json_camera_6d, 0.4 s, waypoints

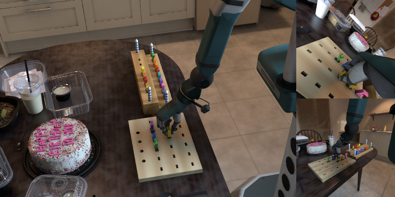R 73 115 1375, 5 76 64, -99 14 -8, 0, tips 15 37 125, 16 58 126, 7 44 74. Base. Camera 1016, -6 -77 -63
{"arm": {"position": [0.073, 0.115, 1.375], "rotation": [0.155, 0.629, -0.762, -0.986, 0.141, -0.084], "gripper": 0.000, "thumb": [0.015, 0.037, 0.125], "index": [0.016, 0.058, 0.126], "middle": [0.007, 0.044, 0.074]}, "base": [0.000, 0.000, 0.000]}

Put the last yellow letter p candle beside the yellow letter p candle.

{"arm": {"position": [0.054, 0.056, 1.325], "rotation": [0.155, 0.631, -0.760, -0.986, 0.146, -0.080], "gripper": 0.000, "thumb": [0.015, 0.039, 0.125], "index": [0.016, 0.056, 0.126], "middle": [0.007, 0.044, 0.072]}, "base": [0.000, 0.000, 0.000]}
